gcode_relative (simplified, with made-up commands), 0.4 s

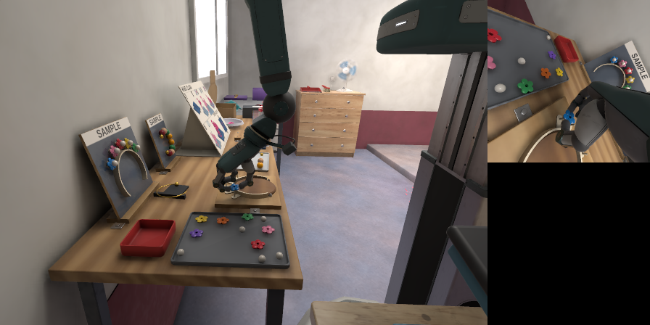R 462 63 33, 4 -24 -97, 89 46 -8, 10, tips 17 28 106, 18 63 108, 6 43 71. Base. Camera 340 659 327, 15 -93 -34, -99 -17 1

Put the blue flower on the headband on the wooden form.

G91 G1 X0.5 Y-0.8 Z-9.9 A-1.3 B-0.7 C2.2 S8.8
